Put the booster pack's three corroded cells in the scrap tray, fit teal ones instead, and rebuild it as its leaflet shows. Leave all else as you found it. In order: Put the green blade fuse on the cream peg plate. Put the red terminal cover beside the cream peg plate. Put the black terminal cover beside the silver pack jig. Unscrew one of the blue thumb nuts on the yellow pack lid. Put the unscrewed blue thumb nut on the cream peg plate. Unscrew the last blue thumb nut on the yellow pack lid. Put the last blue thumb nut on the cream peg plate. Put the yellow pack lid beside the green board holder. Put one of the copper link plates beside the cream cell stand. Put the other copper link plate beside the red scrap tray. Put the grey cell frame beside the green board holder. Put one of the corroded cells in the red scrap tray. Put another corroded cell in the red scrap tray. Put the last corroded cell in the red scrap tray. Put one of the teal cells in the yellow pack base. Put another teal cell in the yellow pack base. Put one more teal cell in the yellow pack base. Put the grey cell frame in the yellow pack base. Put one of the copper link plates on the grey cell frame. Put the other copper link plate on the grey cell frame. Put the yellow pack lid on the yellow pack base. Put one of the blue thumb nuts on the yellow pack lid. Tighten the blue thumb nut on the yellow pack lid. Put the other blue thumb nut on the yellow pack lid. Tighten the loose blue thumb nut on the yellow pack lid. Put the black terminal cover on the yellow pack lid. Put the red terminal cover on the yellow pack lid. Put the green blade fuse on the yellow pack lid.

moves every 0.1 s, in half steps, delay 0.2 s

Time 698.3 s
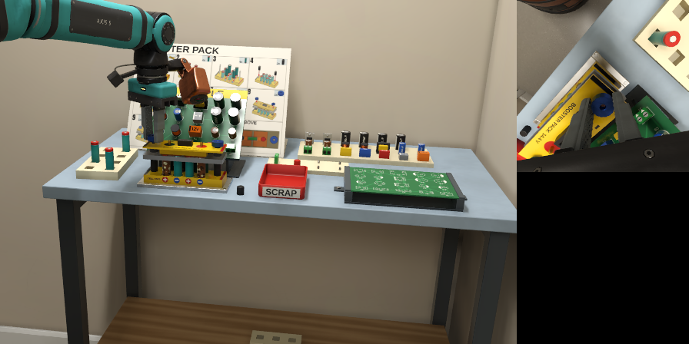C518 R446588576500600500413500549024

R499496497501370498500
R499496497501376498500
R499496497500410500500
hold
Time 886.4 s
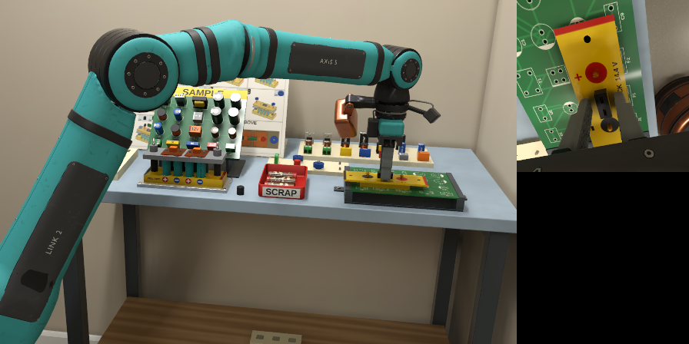C518 R573601561500600500487500401028

hold
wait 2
R496480499
R487466500
R456452505
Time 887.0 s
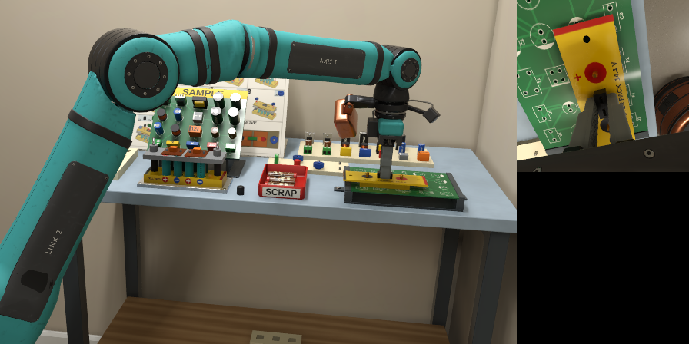C518 R572601561500600500487500401013

R422452509
R389456513
R372460514
R365466516
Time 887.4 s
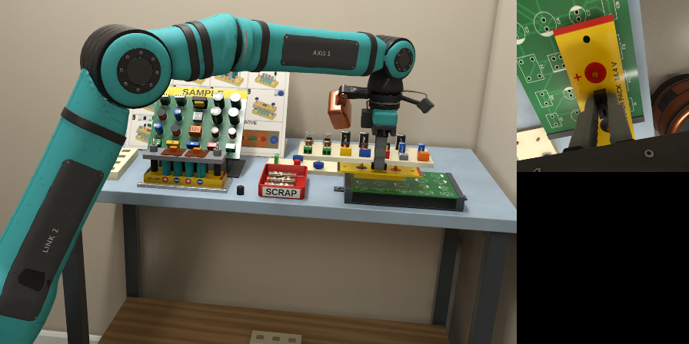C518 R565594562501600499487500401013

R365468516501500503500
R365470516
R363468516
R363468516
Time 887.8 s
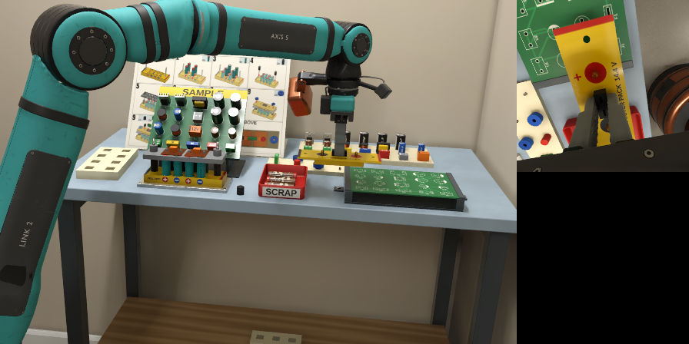C518 R542589565501600500487500401013

R362468517
R364468518
R365470516
R363468516
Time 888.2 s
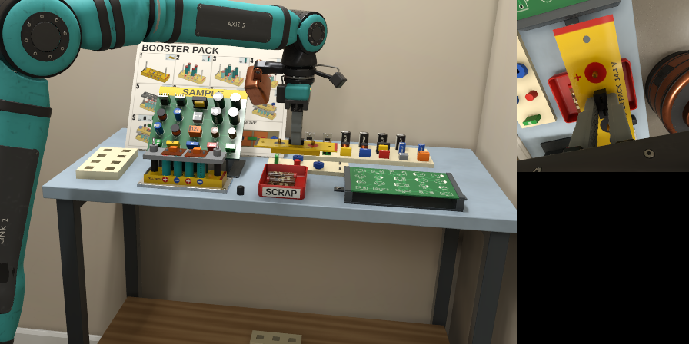C518 R519584568500600500487500401013

R363468516
R363468516
R363470516
R363470516
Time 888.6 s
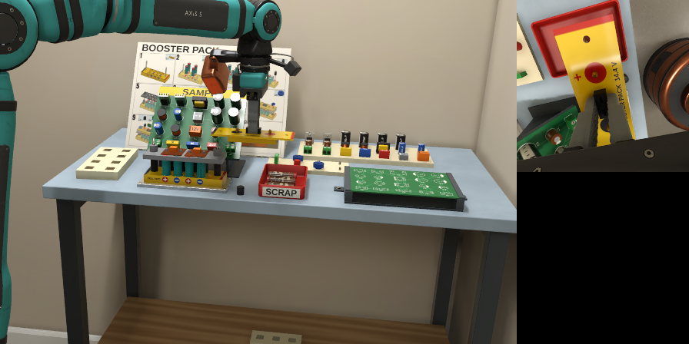C518 R496579571500600500487500401013

R367474517
R386498515
R412528512
R448546507
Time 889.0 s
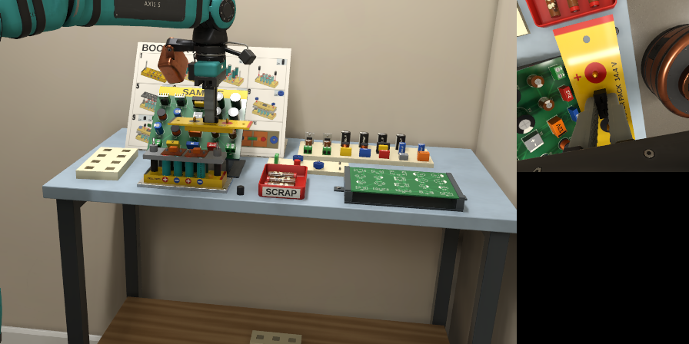C518 R473575573501600500487500401013

R474548502
R492530498
hold
hold
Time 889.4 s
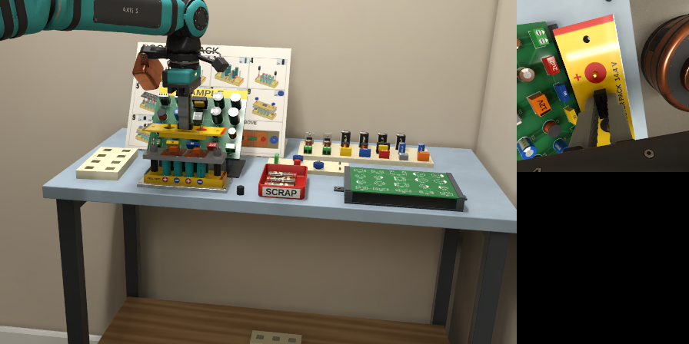C518 R464582575500600500487500401013

hold
R501510498
R501522498
R501534498
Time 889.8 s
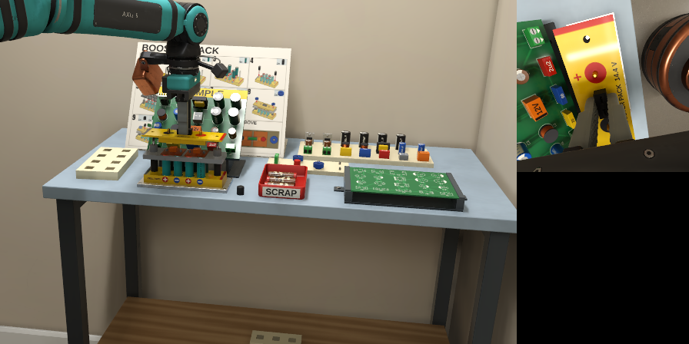C518 R464583574500600500487500401013

R501532498
R499522497
hold
hold
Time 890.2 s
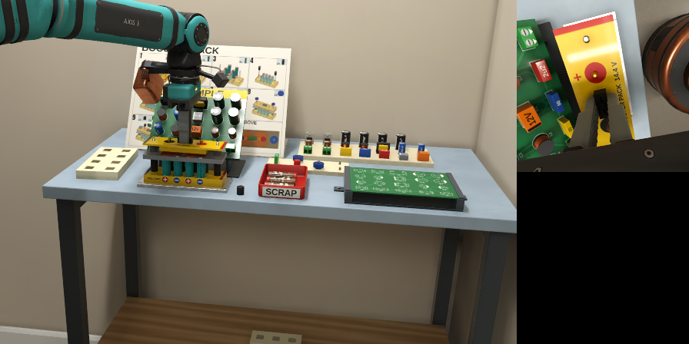C518 R464589574500600500487500401013

hold
R498498499500500500515
hold
hold
R499498497
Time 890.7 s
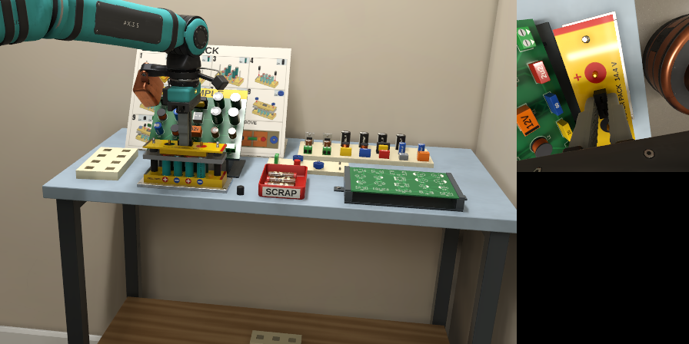C518 R464590574500600500487500401028

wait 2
R498496499
R498482499
R503466499500498500500
R525452501500496500500
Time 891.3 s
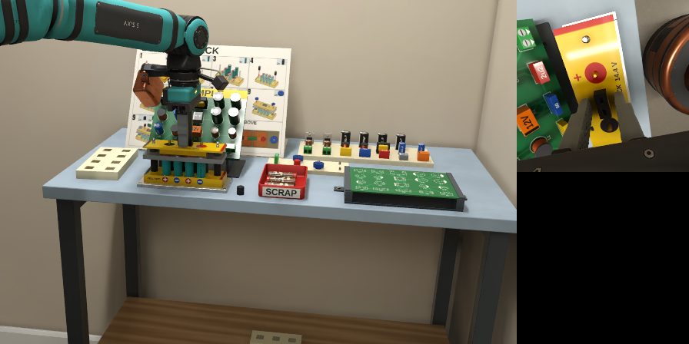C518 R464589574500600500487500401028

R553450504500492500500
R589470509500488500500
R613496513500486500500
R627516515500484500500
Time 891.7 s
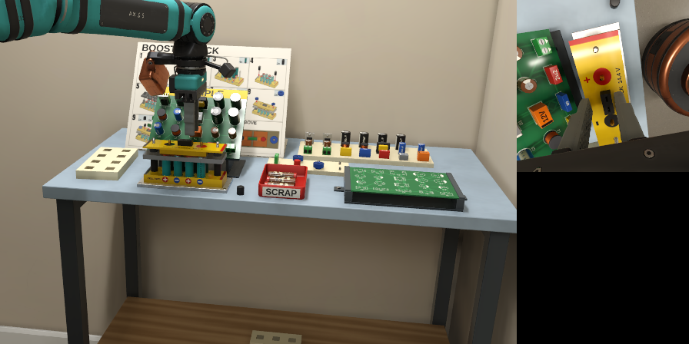C518 R472582575500600500491500400028

R631524516500484500500
R631524516501482498500
R630524514501482498508
R630524514501482498500
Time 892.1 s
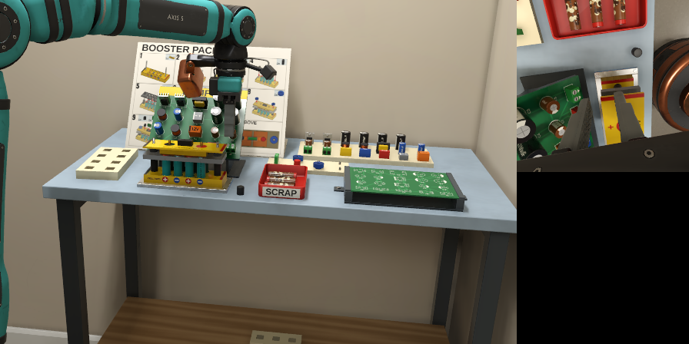C518 R494585579499600500501500400028

R629524517501484498500
R626524527501484498500
R622524538499484497500
R612524558499482497500
